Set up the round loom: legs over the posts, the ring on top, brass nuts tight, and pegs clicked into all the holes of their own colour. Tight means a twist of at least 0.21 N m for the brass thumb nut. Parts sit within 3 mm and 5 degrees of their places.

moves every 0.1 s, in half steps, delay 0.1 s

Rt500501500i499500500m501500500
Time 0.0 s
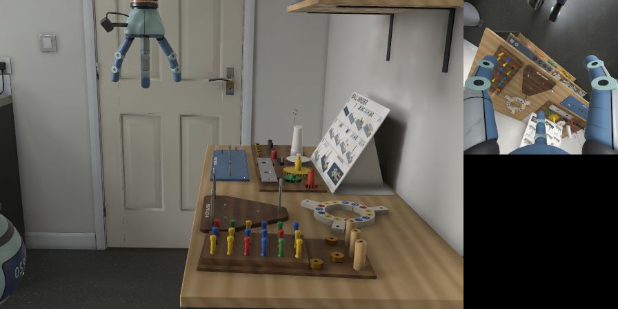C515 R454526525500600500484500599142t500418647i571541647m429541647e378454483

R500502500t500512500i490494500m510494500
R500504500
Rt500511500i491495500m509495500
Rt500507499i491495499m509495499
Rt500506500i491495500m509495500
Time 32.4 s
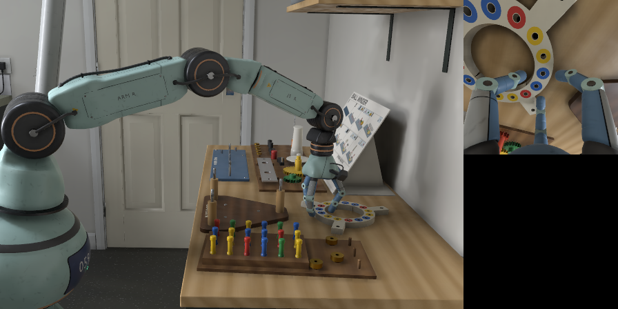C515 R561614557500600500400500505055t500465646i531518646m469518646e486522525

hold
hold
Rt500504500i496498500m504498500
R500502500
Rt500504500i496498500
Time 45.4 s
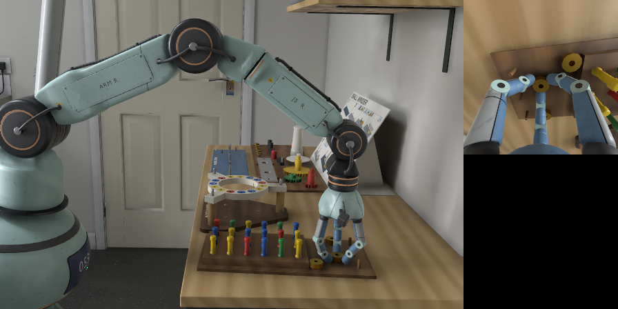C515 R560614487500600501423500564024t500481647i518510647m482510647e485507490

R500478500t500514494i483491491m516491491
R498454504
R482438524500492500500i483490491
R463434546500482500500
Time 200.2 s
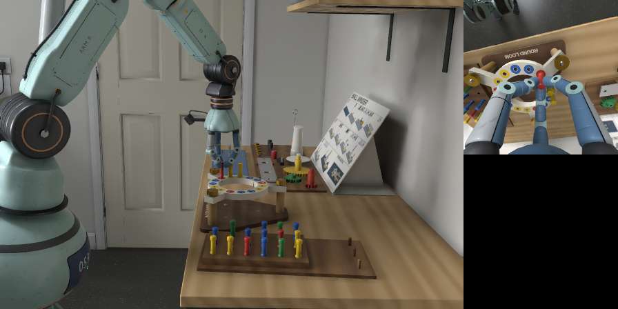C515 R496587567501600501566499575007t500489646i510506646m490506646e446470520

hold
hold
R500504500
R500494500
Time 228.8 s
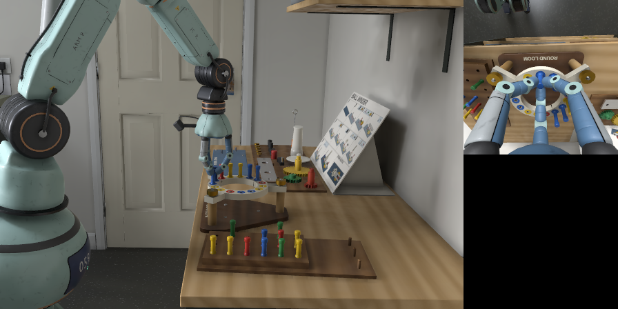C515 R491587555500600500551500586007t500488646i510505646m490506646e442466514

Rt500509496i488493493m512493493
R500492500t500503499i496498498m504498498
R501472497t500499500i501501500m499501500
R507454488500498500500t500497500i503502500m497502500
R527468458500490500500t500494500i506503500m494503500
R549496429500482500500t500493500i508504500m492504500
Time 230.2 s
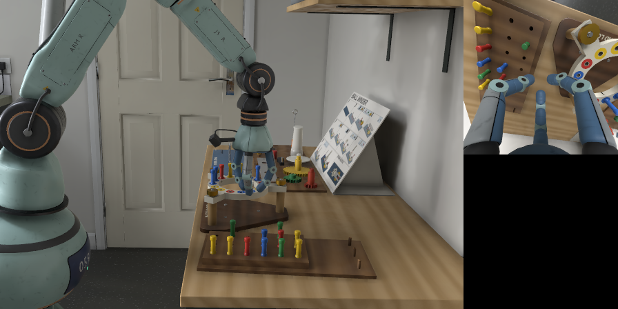C515 R516588517500600501523499597025t500480647i518510646m482510646e452469502

R560526413499480498500
R553528421499482498500
R535536451499488498500
R514540481497494499500
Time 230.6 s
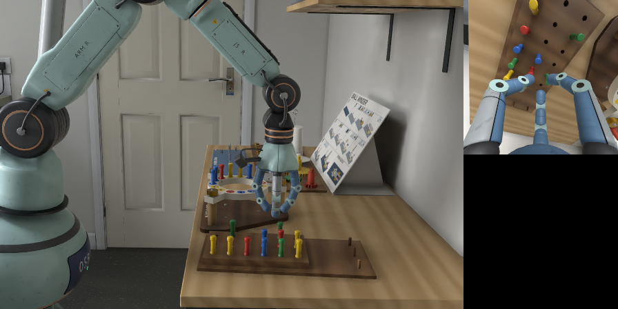C515 R529593498500600501507499600025t500480647i518510646m482510646e461476495

R502526496
R500510500500500500500
R498502501
hold
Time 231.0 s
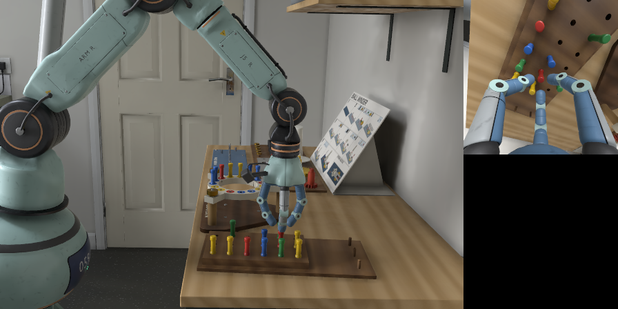C515 R531599495500600500504500600025t500480647i518510646m482510646e465479495

hold
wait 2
R500508500t500505500i496498500m504498500
R500518500499500498500
R500520500t500505500i496498500
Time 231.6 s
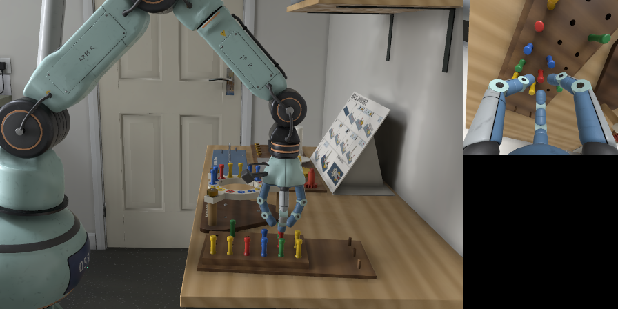C515 R531599495500600500505500600025t500480647i518510646m482510646e465480495

R501518502t500505500i496498500m504498500
Rt500505500i496498500m504498500
R500504500t500505500i496498500m504498500
Rt500505500i496498500m504498500
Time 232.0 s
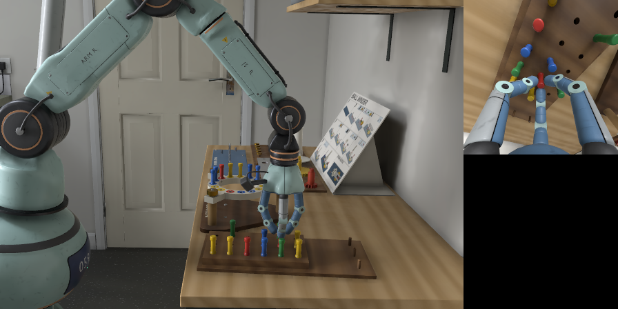C515 R531603496500600500505500600013t500487647i513507647m487507647e467481495

R500496500t500502499i497498499m503498499
R500478500t500506496i491495495m509495495
R499456503t500511493i485491490m514491490
R497436521500498500500t500513493i484491489m516491489
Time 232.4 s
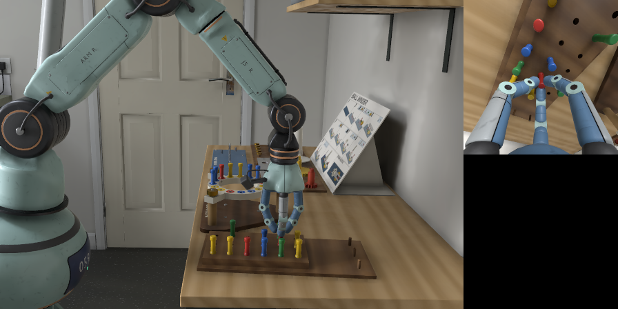C515 R531601496500600500505500600009t500489647i511507647m489507647e466480495

R495426544500496500500m515491490
R493440572500494500500t500512494
R489462591501494502500i485492491
R489478599501492502500
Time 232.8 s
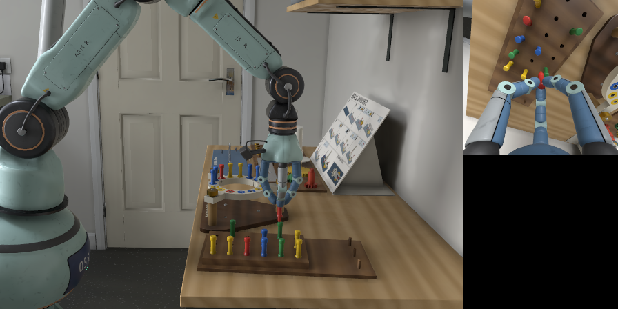C515 R530588505501600500502500600007t500490646i511506646m490506646e459474498

R488482601500492500500
R488482601500492500500
R488482601501492502500
R488484601503492501500
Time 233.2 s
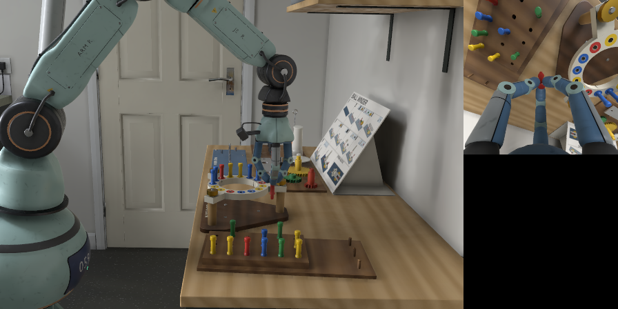C515 R527583527501600499496501600007t500490646i511506646m490506646e457473506

R488484601503492501500
R489484599500492500500
R490488593500492500500
R493506565503494501500
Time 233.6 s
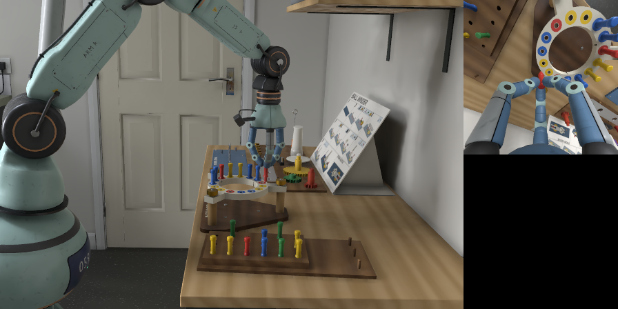C515 R525579549500600499490501599007t500490646i511506646m490506646e457475515

R497524531
R499520510
R499508503500500500500
hold
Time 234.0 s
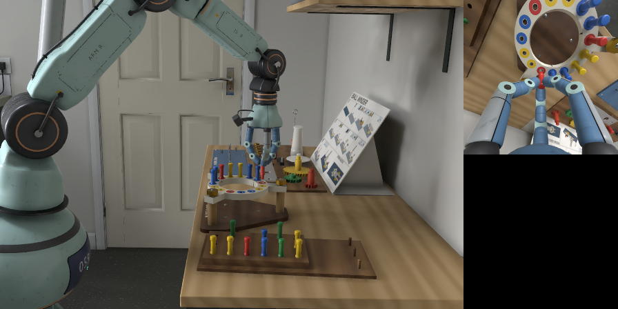C515 R524582559500600500487500599007t500490646i511506646m490506646e458478519

hold
hold
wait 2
R499508498503500501500
R499516496
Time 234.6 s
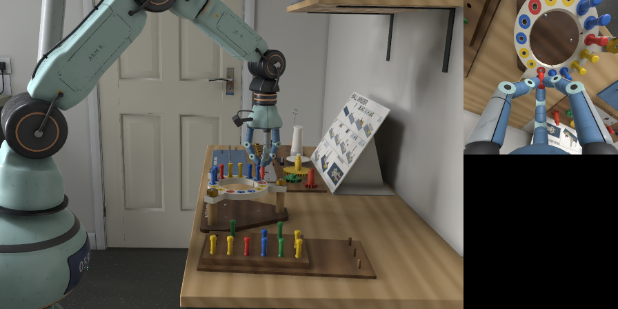C515 R524582559500600500487500599007t500490646i511506646m490506646e458478519

R501522497
R500526500
R500526500
R499528498
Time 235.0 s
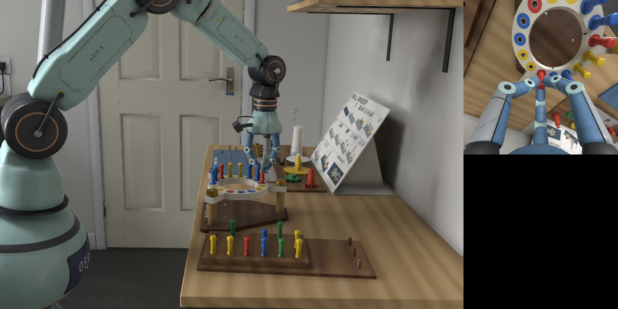C515 R524586559500600501487498599007t500490646i511506646m490506646e459479519

R499524498m514492491
R498520501
R499510503
R498502501
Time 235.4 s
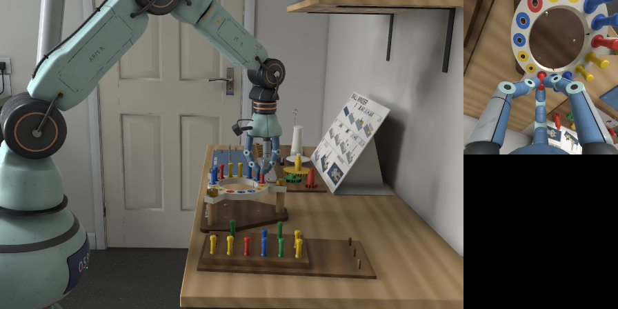C515 R524587558500600502487498599007t500490646i510506645m489506645e460479519

R500500500
hold
hold
R500510500t500514492i482490488m518490489
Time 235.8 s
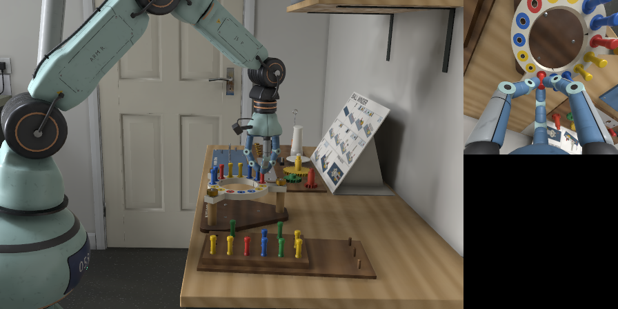C515 R524587558500600501487499599007t500490646i510506646m489506645e460479519

R500516500t500517490i479488485m521488486
R500522500i478487485m522487486
R500528500m522487485
hold
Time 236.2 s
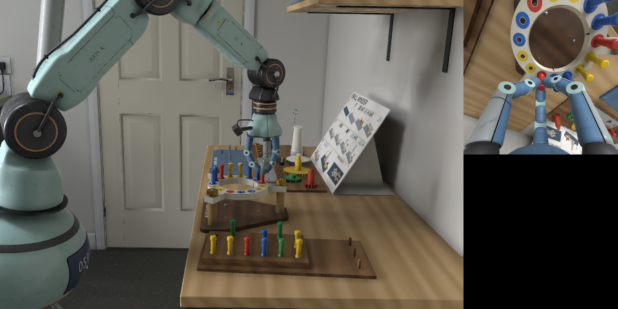C515 R524588558500600502487498599006t500491645i510506645m489506645e460479520

hold
R500506500
R500494500
R501492502
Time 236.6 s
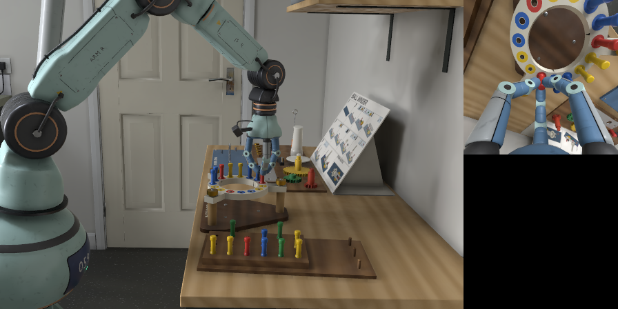C515 R523588558500600502487498599006t500491645i510506645m489506645e460479520

hold
hold
R500494500t500513493i483490489m517491490
R500490500t500505498i494497497m506497497
R501474497t500499500i501501500m499500500
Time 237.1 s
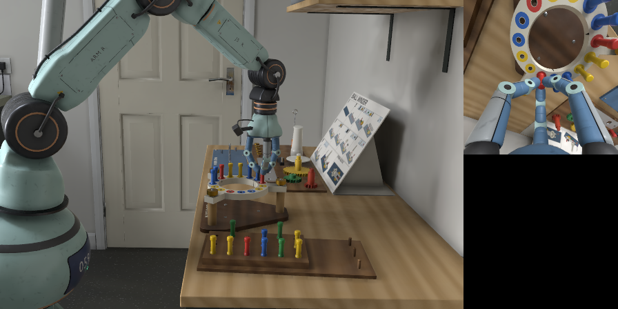C515 R524587559500600501487499599007t500490646i510506646m489506645e460479520

R502458489t500497500i503502500m498501500
R509472456t500494500i505503500m495503500
R519500423t500491501i507504501m494504501
R526514406t500492501m495503501
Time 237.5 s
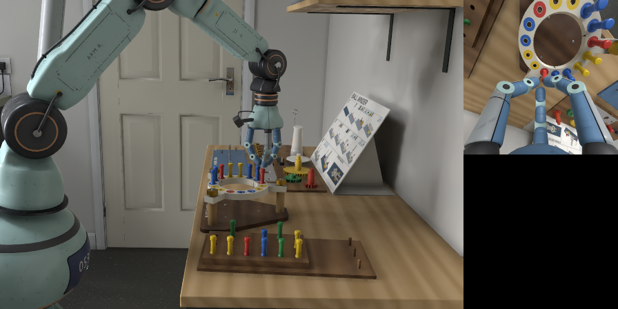C515 R524582554500600501487499599011t500487646i512507646m488507646e458477517

R527518403
R525520404m498501500
R524520402497500499500
R524520405m499501500
